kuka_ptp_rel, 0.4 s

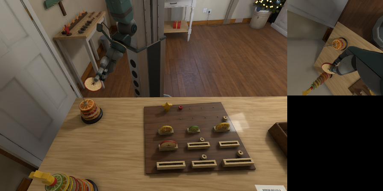R joints 80 80 115 -65 149, 153 -483 233, 48 -87 -11, -40 -11 -91, 0, tips 15 42 124, 17 56 125, 7 45 63. Torso joints 981. Base. Camera 597 -621 564, -55 43 -71, 67 74 -7

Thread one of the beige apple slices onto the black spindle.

PTP_REL {A1 6.11, A2 0.71, A3 -4.46, A4 1.79, A5 18.57}
